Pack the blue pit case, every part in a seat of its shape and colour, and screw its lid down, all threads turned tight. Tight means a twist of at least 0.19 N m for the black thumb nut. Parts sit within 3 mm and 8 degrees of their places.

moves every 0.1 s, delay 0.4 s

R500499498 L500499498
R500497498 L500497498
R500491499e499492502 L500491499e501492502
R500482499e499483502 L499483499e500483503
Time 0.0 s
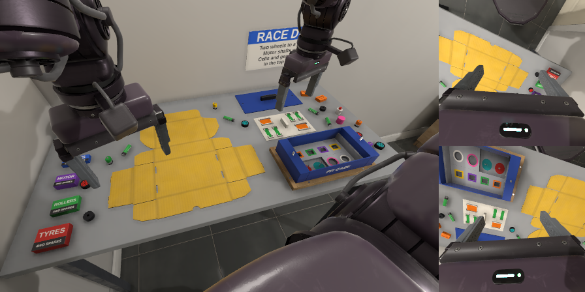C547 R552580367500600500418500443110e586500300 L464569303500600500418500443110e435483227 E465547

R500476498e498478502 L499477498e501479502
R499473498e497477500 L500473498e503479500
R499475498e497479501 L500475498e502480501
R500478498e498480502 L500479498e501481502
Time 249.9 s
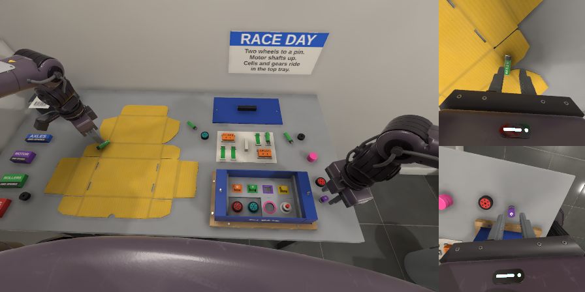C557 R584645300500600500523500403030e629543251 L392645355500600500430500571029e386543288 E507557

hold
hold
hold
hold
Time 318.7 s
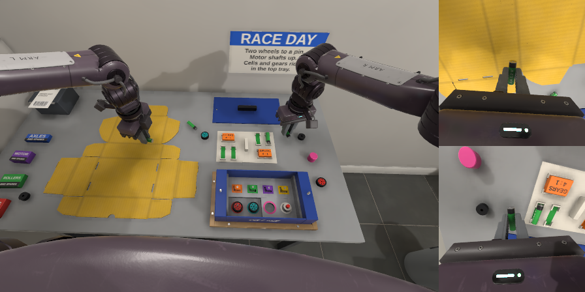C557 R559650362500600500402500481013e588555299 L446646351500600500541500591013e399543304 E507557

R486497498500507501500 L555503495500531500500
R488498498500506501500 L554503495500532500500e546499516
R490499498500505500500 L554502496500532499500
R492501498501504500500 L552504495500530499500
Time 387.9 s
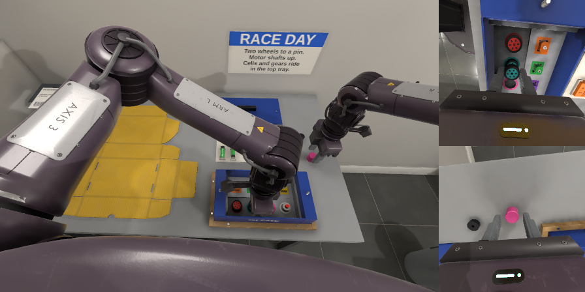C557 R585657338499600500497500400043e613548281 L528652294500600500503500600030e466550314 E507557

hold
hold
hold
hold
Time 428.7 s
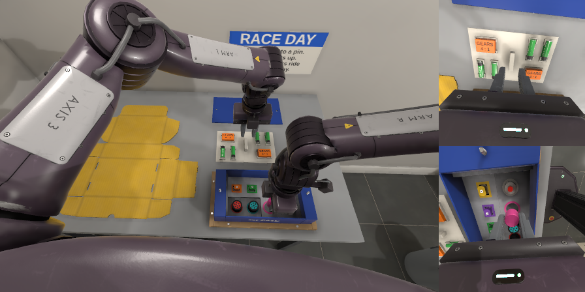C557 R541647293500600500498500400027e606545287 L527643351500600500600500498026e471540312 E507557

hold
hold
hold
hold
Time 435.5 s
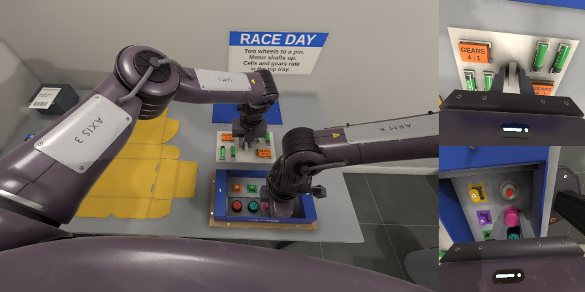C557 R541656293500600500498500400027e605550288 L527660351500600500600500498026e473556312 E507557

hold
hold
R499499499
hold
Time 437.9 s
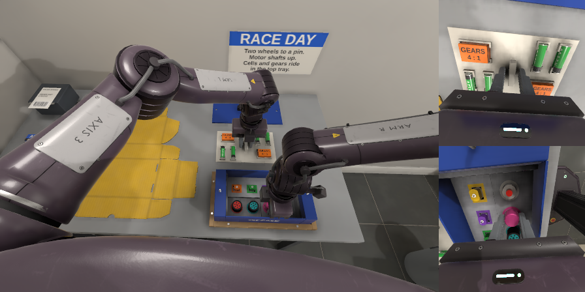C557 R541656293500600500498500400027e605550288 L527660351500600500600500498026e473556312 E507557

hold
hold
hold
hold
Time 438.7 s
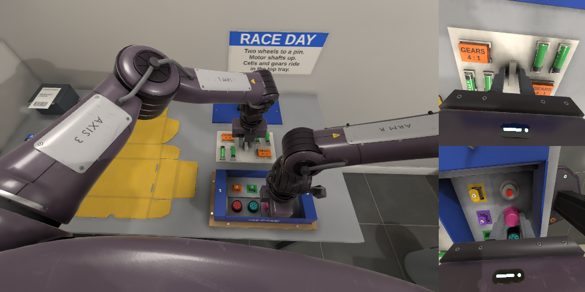C557 R541656293500600500498500400027e605550288 L527660351500600500600500498026e473556312 E507557

hold
hold
hold
hold
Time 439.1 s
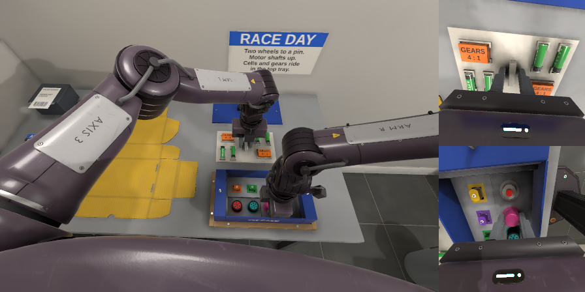C557 R541656293500600500498500400027e605550288 L527660351500600500600500498026e473556312 E507557

hold
hold
R499503499 L499499499500500500474
R499505499500500500510
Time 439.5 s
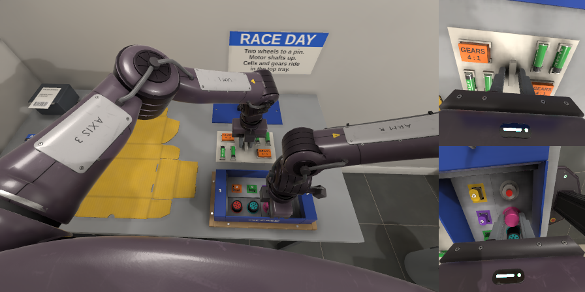C557 R541656293500600500498500400027e605550288 L527660351500600500600500498026e473556312 E507557

R499504499500500500509
hold
hold
hold
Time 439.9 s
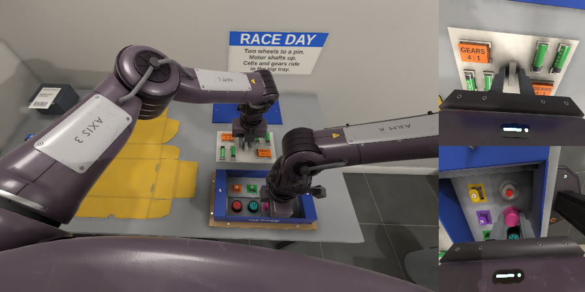C557 R541657293500600500498500400027e604551288 L527660351500600500600500498026e473556312 E507557

hold
R499498499
R499492499
R500485501500502500500
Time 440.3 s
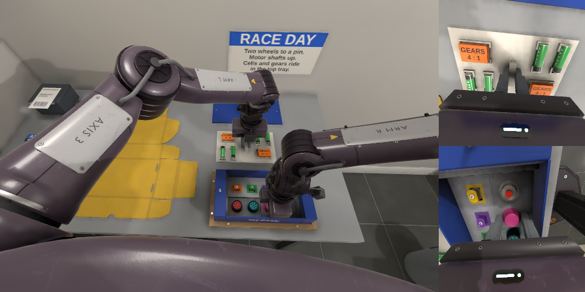C557 R541657293500600500498500400036e604551288 L527660351500600500600500498012e473556312 E507557

R504476505500511500500
R509470510500522500500
R518473519500529500500e515484485
R525479528500533500500
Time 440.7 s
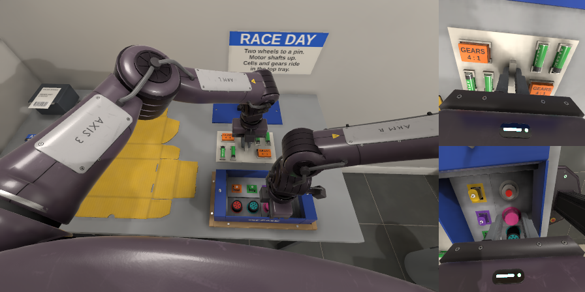C557 R541654293500600500496500400036e605550287 L527660351500600500600500498012e473556312 E507557

R528486532500534500500
R530492533500534499500
R530496534500534499500
R530498534500534500500
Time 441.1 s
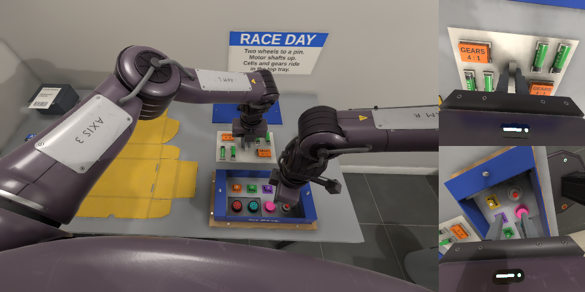C557 R547642304500600500457500410036e610543283 L525659353500600500600500498012e471555313 E507557

R530500533500534500500 L499493499
R530502533500533499500e499502502 L499484498
R530503533501533499500e497502504 L499471493
R529505534501534500500e494505507 L500461486
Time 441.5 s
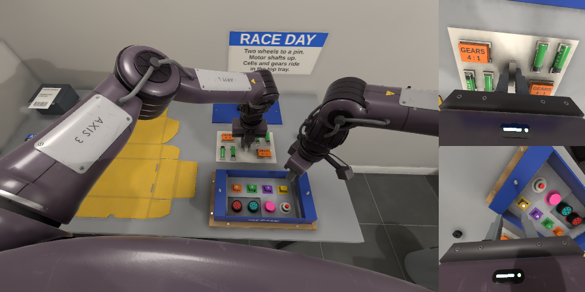C557 R564641319500600499414499450036e616544276 L527660351500600499600500498012e473556312 E507557

R529508532500534500500 L502460474
R528509530500532499500 L505465463
R522510523501526499500 L506474456
R514511515501519500500 L506482451
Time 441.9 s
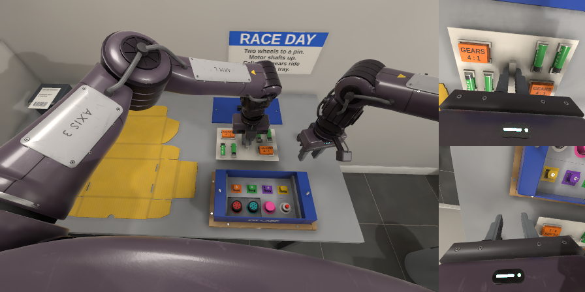C557 R576643332500600500400500493036e616546276 L527649348500600500600500498012e468548313 E507557

R507508508501511500500 L507488448e501492499
R502504503501505499500 L507493447500501500500
L508498448e510495497
R499500499500500500500 L507502450e513495496
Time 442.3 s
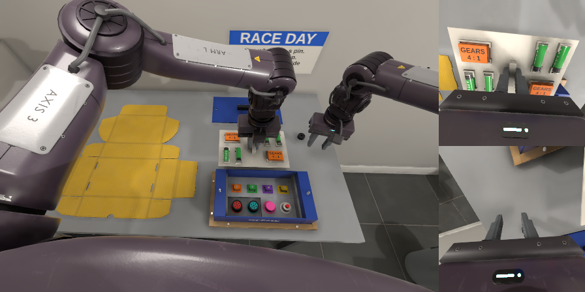C557 R587648343499600499406500535036e613549280 L531636328500600500600500498012e463540314 E507557

L505504460e514499496
L503506470e510504498
L501505483
L500503492
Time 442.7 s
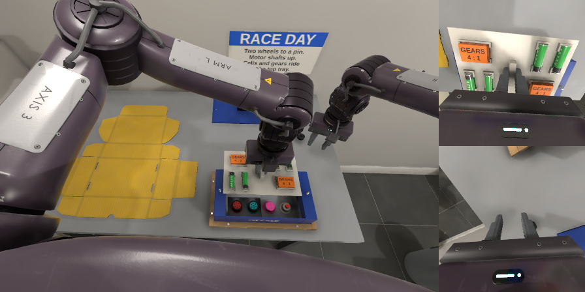C557 R587649344500600500407500538036e612551281 L534636308500600501600500497012e466538313 E507557

hold
hold
hold
L498504500
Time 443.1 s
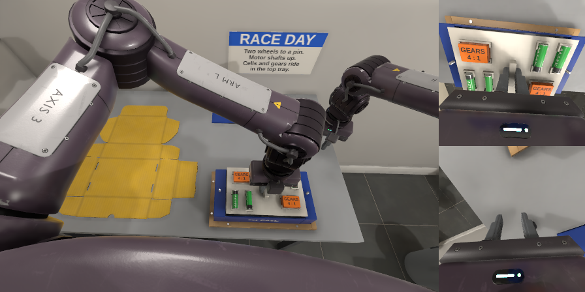C557 R584648347500600500407500537036e610550283 L533638301500600500600500498012e466539314 E507557

L498509502500499500500
L498509501
L498507500
L499506499
L499505499
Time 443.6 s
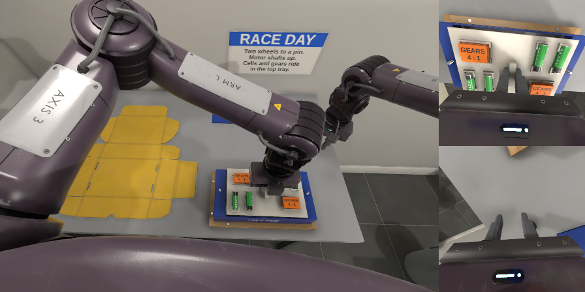C557 R587649344500600500407500537036e612551281 L535641300500600500600500498012e469541313 E507557

hold
L499500499
hold
hold
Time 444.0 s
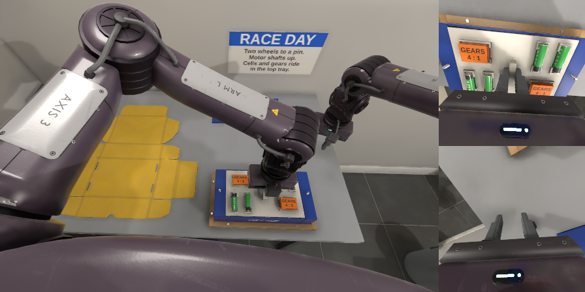C557 R587649344500600500407500537036e612551281 L535645300500600500600500498012e470543313 E507557

L499504499
L499509499
L499510499
L499509500500500499510
L499505499500500500508
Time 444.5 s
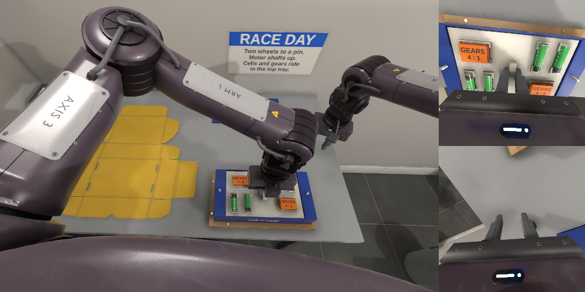C557 R587649344500600500407500537036e612551281 L535646300500600500600500498012e470544313 E507557

L498501499500500500500
hold
R499499499500500500540 L499498499
R499499500500500500540 L499492499
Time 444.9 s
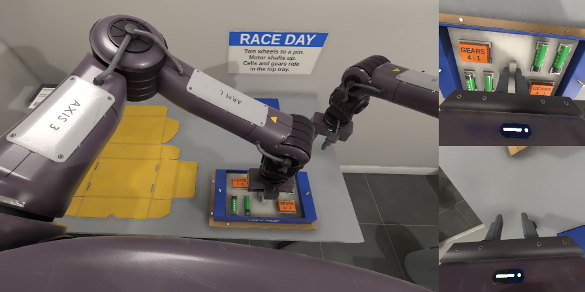C557 R587649345500600500407500537036e612551281 L535650300500600500600500498017e471546313 E507557

R499499500500500500540 L498485500
R499498500500500500540 L495476501500497500500
R498498500500500500540 L489469501500492500522
R498498502500500499540 L474473506500485500500
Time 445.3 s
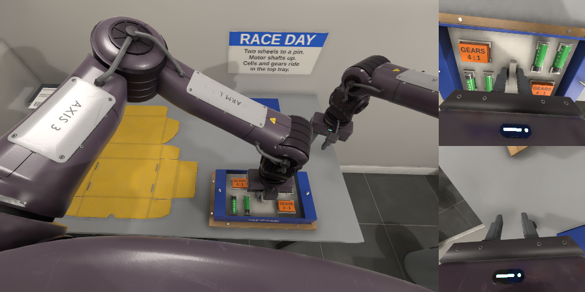C557 R587649345500600500407500537036e612551281 L535649300500600500600500497020e470545313 E507557

R498498503500500499534 L458481510500479500500e458489506
R498498504 L449489513500477500500
R498497504 L447495513500476500500e449492501
R498497505 L447499513499476500500e451489496
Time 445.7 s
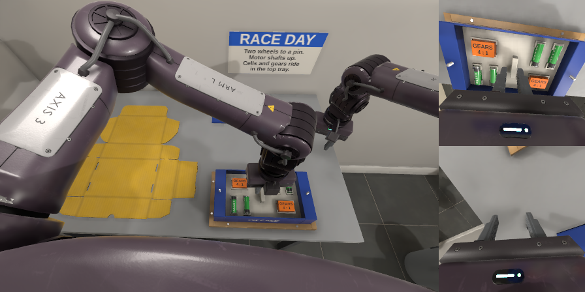C557 R587649345500600500407500537068e611551282 L531638301500600500600500506020e462540314 E507557

R498497505 L448500513500476500500e450493493
R498497506 L447501513500476501500e449499490
R498497507 L446502513500475501500
R498496508 L446503513500475500500
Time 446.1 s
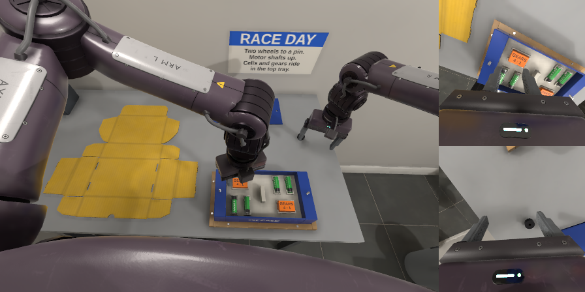C557 R586648348500600499407501537095e610550284 L507634308501600500589499545042e439535315 E507557

R497496509 L447503514500476500500
R497496509 L447504513500476501500e457505477
R498496509 L447505513500476501500e459506474
R499496510 L448505513500476500500e461510471
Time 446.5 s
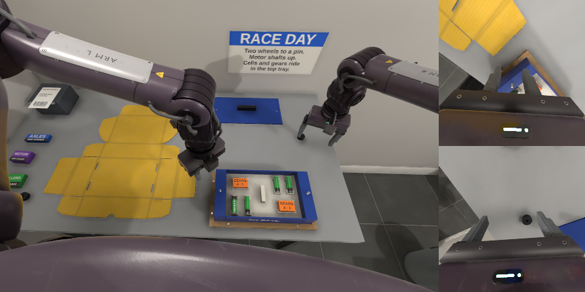C557 R586647351500600499407500537095e607550286 L486635313500600500569500572042e416536308 E507557

R498496510 L447505513500476500500
R497496510 L447506514500476501500
R498496509 L448506513500476501500
R499497509 L448506513500476501500
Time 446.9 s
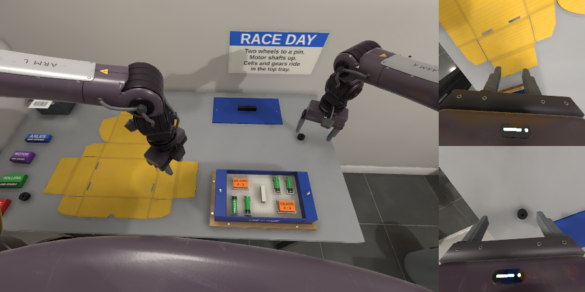C557 R585646355500600499407500537095e603550289 L464637319500600500539500592042e397539296 E507557

R499497508 L448506513501476500500
R498497507 L449507513501475500500
R499497506 L449506513500475501500
R499498505 L449506513500476501500e495502490
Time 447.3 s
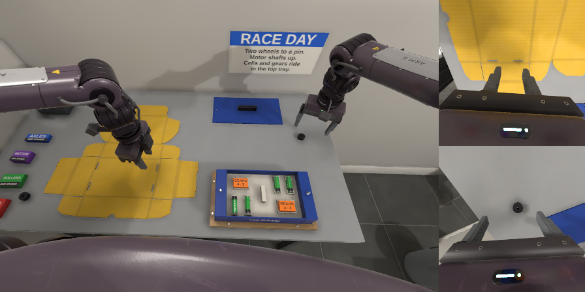C557 R582645364500600499407501538095e595551295 L434641330500600500498500600042e382545286 E507557

R500498504 L449507513500476500500e496500492
R500498504 L449507513501476500500
R500498503 L449507512500476501500
R500498501 L450507512500476501500
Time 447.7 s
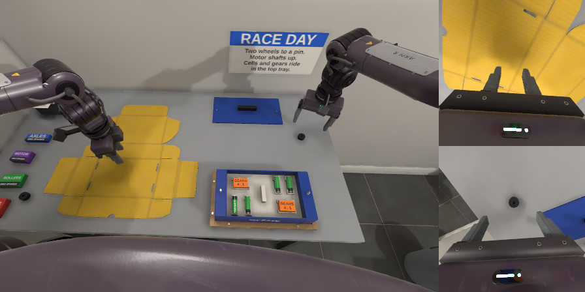C557 R581644367500600499407501538095e591552298 L414644335500600500465500594042e377548277 E507557

R501499501 L452507513501477501500
R501499501 L461505510500482501500
L472503507500487500500
R500499499 L483501504501491500500
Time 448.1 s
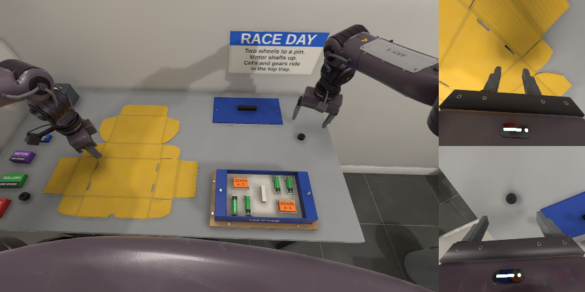C557 R581643369500600499407501538095e589552299 L391648342501600500433501575042e376549275 E507557

L491500501501495501500
L497499500500498501500
R501499498 L500499499
hold
